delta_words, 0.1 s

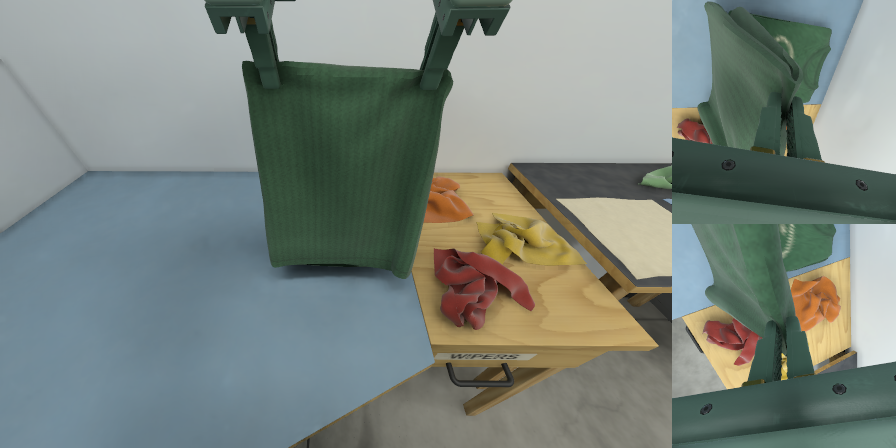R 114 71 343, 1 91 41, 0 -41 91, 7. L -79 71 346, 0 91 40, 1 -40 91, 8. Base. Head 0 43. Camera 1294, 0 68 73, 100 0 0

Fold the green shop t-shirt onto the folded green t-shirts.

R left 1 up 1 away 23 tipaway 4 cw 1 close 1 L left 2 up 1 away 22 tipaway 4 close 3 E501500
